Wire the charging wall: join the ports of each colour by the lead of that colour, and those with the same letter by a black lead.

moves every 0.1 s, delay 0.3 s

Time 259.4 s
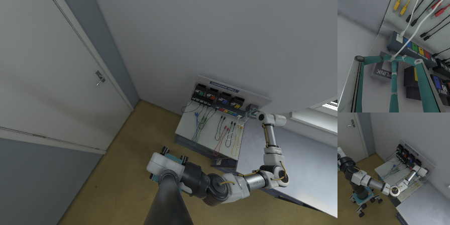C565 R696743359507583556407485534003t500485696i503504699m497504699e648678237

hold
R500498504
R498498501
R498498500
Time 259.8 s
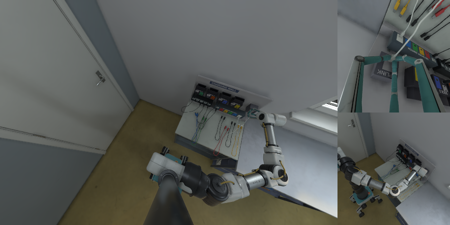C565 R697743359507583555407485534004t500486696i503504699m498504699e648678238

hold
hold
R498498501
hold
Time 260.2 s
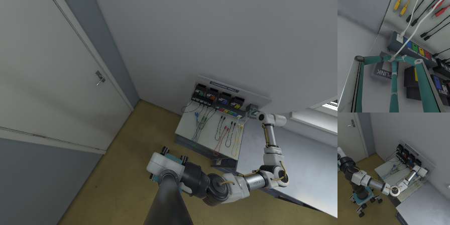C565 R696743358508583556407485534003t500485696i503504699m497504699e648678236

hold
Rt500492500i503499500m497499500
Rt500488500
Rt500487500i502500500m498500500
Rt500492501
Rt500503501m499499501
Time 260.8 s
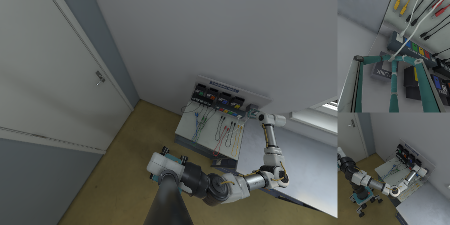C565 R696743359507582556407485534010t500479696i506503699m495503699e648678236

Rt500507501i498499500m499498501
Rt500507500i498498499m499496500
Ri498497499m500495500
Ri498496499m500495499
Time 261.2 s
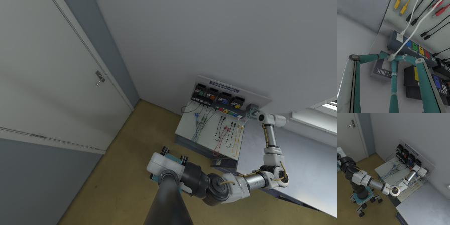C566 R696743359508582556407485534013t500476697i506504700m494504700e648678235

Ri498496499m501495498
hold
hold
R497488493
R493477486
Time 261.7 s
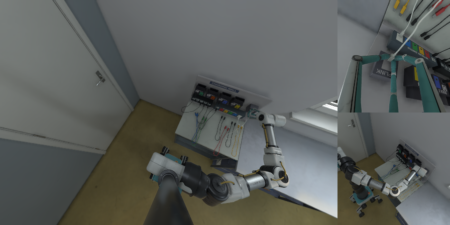C566 R696743358507582556407485534009t500479697i505503700m494503700e648678235

R488463475
R482460468500501499500i501501500m501504501
R473481478500503498500t500498501
R465510494499504497500t500496502
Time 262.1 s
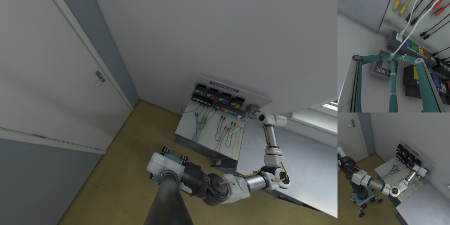C566 R695739356508582556407486534009t500479697i505501699m494499699e649675229

R460535511499504496500t500496502
R460547520499504496500t500497502i499500500
R460551521499504497500t500498501e494525518
R461551521499504497500e492527521
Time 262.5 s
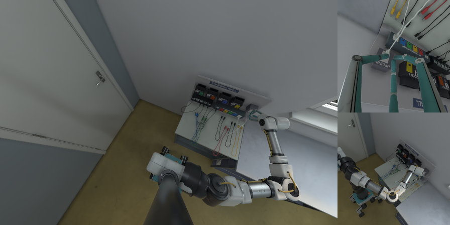C565 R688733350511582556408488537012t500477698i506503700m494503700e650673223

R461552521499504496500e490529523
R461552522499504496500
R461553521499505496500
R462552521499505496500
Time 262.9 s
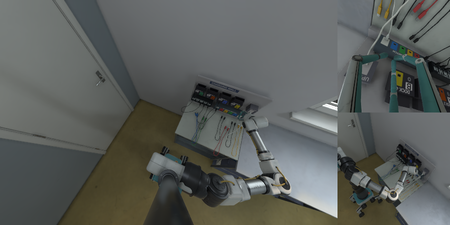C566 R676750356517583554409492542014t500474700i506503700m494503700e647681227

R462550520500504496500
R465546519500504497500
R471538515500503497500
R478528511
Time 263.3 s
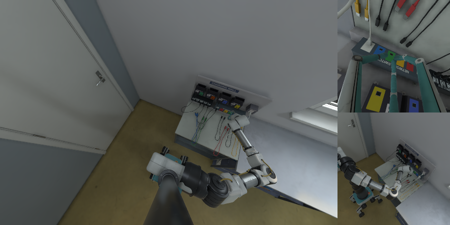C566 R663769364524583551412497547014t500474700i506503700m494503700e642693236

R487516506
R494507502500501499500
hold
hold
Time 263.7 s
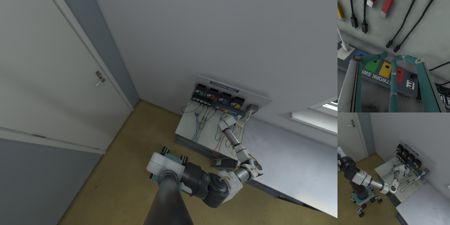C566 R653784369529582550413500550014t500474700i506503700m494503700e635704244

hold
R499504499
R499510499
R498515499
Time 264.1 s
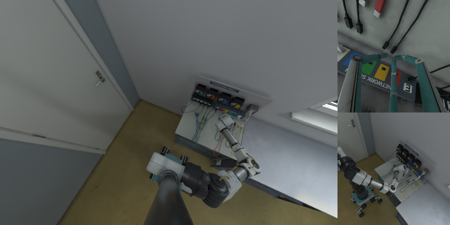C566 R653785370529582550414500550014t500474700i506503700m494503700e635705245

R498515500
R498515500500500500500
R499513499
R498509499
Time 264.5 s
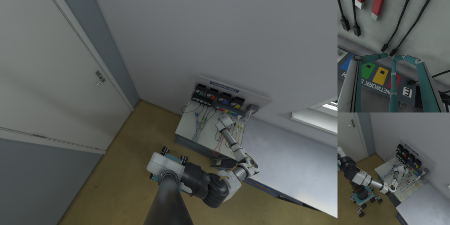C566 R653789370529582549414500550014t500474700i506503700m494503700e634706245

hold
hold
hold
Rt500503500i498499500m503498499
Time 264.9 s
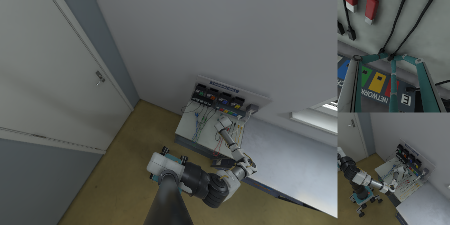C566 R653793370529582549414500550013t500474700i505503699m494503700e632708246

Rt500505500i497498500m504498499
Rt500505500
Rt500505500i498499500
Rt500509497i489494495m512494495
R500497500t500527489i467481480m534481480
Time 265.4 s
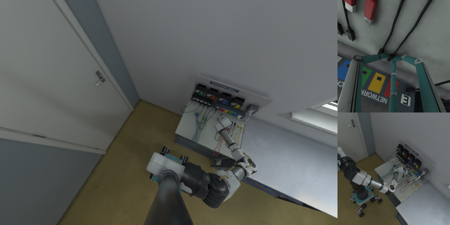C566 R652794370529582549414500550009t500477700i504502700m494502700e632709246

R499491500t500541480i451472463m550472463
R499484500t500533486i458476472m542476472
R499480499t500530487i459476472
R499482499
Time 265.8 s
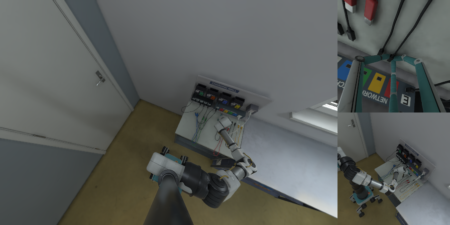C566 R652794370529582549414500550005t500481698i503502699m495502699e632709246

R499487499
Rt500530488
hold
hold
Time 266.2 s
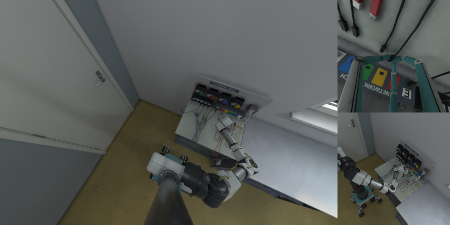C566 R653788370529582549414500551004t500483697i502503699m496503699e634706245

hold
R495489493
R492478486
R488464477
R485455470500499500500
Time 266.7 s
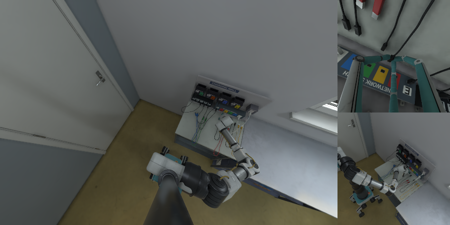C566 R652787370529582549414500550004t500483697i502503699m496503699e634706244

R482450467
R481448465t500534485i455472467m547473467e519471467
R481447465t500539482i450470462m551470461
R480447465500499500500t500543478i446467455m555468455
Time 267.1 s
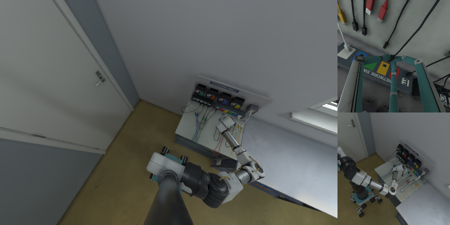C566 R649777363529582550414500550004t500483697i502503699m496503699e638702238

R476448468
R470452474501498501500t500542479i447467456
R459464489501497501500
R450478505501496501500
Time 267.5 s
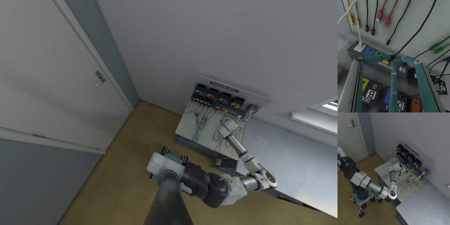C566 R643760352529582550413500550003t500484697i502503699m496503699e644692227

R442492518501495500500t500535484i453470464m549471463
R441499526501495500500t500528489i460475473m542475472
R441502528502495500500
R442503528502495501500e483522539
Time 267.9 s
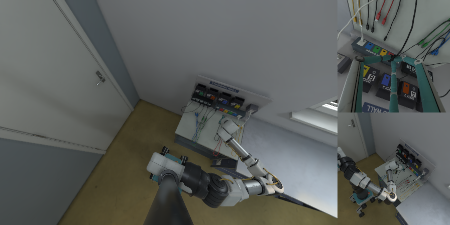C565 R631747347527581552412499547003t500485696i502503699m496503699e645689225

R441504528502495501500e482521539
R442503528502495500500e480519539
R441504528502495500500
R442504528502495500500
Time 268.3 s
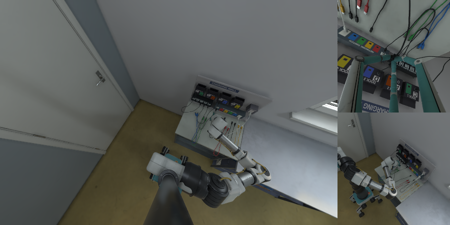C566 R609747357523580555409497541004t500484697i502503699m496503699e639700242

R443505529502495501500
R446509530502495501500
R458519534502496500500
R472531538502497500500
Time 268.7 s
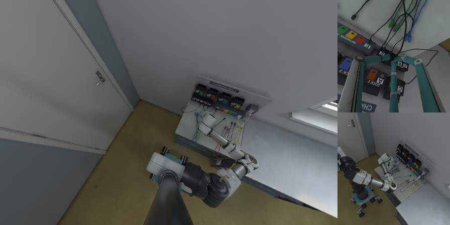C566 R591749366520579558407497536004t500484697i502503699m496503699e632705253

R490541539
R502546539t500532487i457473470m544474469
R510548537t500536484i453471464m549471464
R509547537t500540481i448468458m553469458
